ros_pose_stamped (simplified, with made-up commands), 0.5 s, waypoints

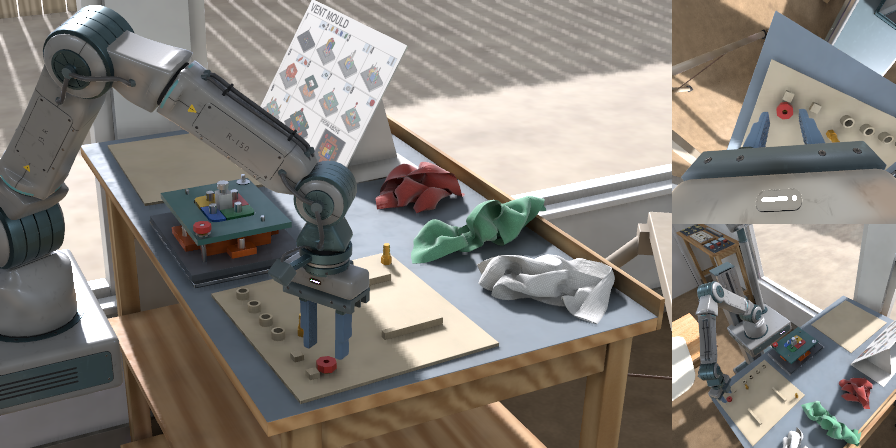R 393 -402 902, -1 -1 -100, -51 86 0, 42. Base. Camera -125 -1539 1674, 38 82 -43, 91 -43 0
pose: {position: {x: 0.3928, y: -0.4025, z: 0.9022}, orientation: {x: 0.263, y: -0.965, z: 0.002, w: 0.003}}
gripper: {position: 0.0418}
base: {forward: 0.0000, left: 0.0000, turn_left: 0.000}

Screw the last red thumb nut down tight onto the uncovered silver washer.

pose: {position: {x: 0.3946, y: -0.4005, z: 0.8722}, orientation: {x: 0.267, y: -0.964, z: 0.000, w: 0.000}}
base: {forward: -0.0002, left: 0.0000, turn_left: 0.000}
